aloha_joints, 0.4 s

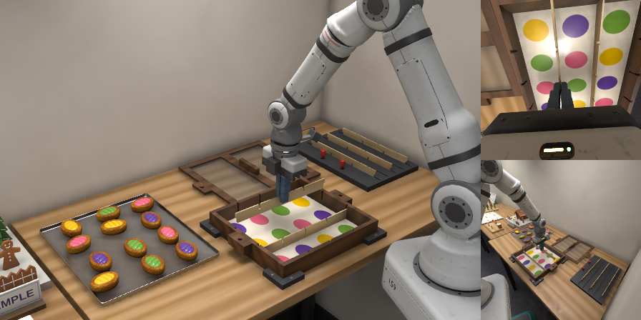R joints 60 28 120 0 33 98, 286 -390 81, 0 0 -100, -37 93 0, 2. Torso joints 540. Base. Camera 764 860 869, -25 -85 -46, -96 28 1
[1.048, 0.486, 2.087, 0.008, 0.571, 1.707, 0.02, 0.540, 0.000, 0.000, 0.000]

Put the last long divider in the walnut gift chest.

[1.046, 0.528, 2.091, -0.007, 0.522, 1.722, 0.00, 0.540, 0.000, 0.000, 0.001]
